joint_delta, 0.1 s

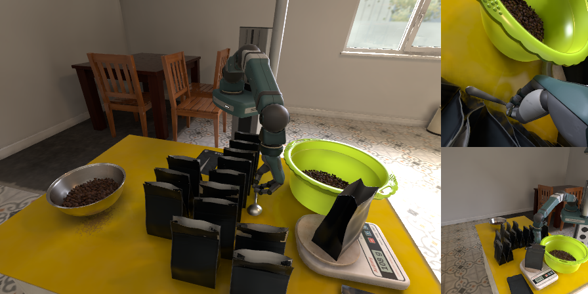R joints -66 64 49 58 -57, 350 601 41, 38 -39 -84, -41 74 -53, 0, tips 14 41 124, 21 50 125, 4 51 125. Torso joints 489. Camera 728 980 487, -45 -74 -50, -86 51 3

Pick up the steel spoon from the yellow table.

R500504500498500500t501501500i500498499
